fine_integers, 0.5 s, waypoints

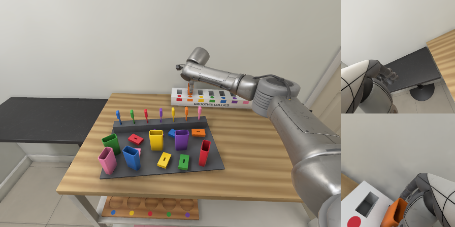R 858 -381 890, 0 -1 -100, 93 -38 1, 32, tips 13 17 134, 16 83 136, 7 48 68, -12 47 60. L 561 353 1127, 0 0 -100, -100 0 0, 104, tips 9 10 133, 25 -112 135, 7 -113 135, -11 -113 131. Base. Head -18 39. Camera 137 -26 1353, 73 -24 -63, -31 -95 0
85832,-38120,89000,26014,17487,1,3247,1308,1712,13408,1602,8338,13560,674,4820,6805,-1154,4684,6031,56141,35314,112728,22203,-22203,-25,10370,877,990,13309,2491,-11247,13484,651,-11255,13532,-1136,-11315,13132,0,0,0,-3185,6831

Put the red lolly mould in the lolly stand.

85891,-38104,90179,26013,17485,11,4756,1171,583,13411,1677,9590,13563,674,4589,7665,-1053,4356,6795,56119,35303,112755,22213,-22212,-16,10370,877,990,13310,2492,-11247,13485,651,-11255,13531,-1136,-11315,13132,-2,-6,3,-3159,6842
